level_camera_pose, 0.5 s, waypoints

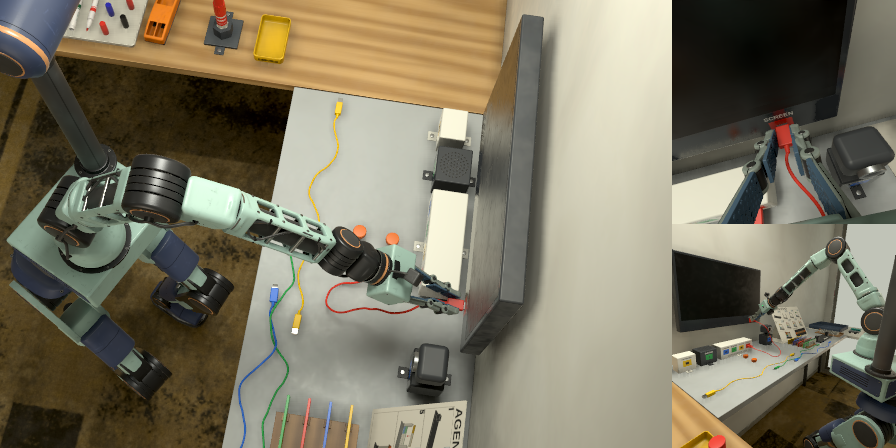R 261 1520 449, 78 61 -14, -17 0 -98, 20. Base. Camera 1721, 3 93 37, 100 -3 0
R565880362578561486483500402020 B500500500

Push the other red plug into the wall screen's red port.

R569879361580558485482499402000
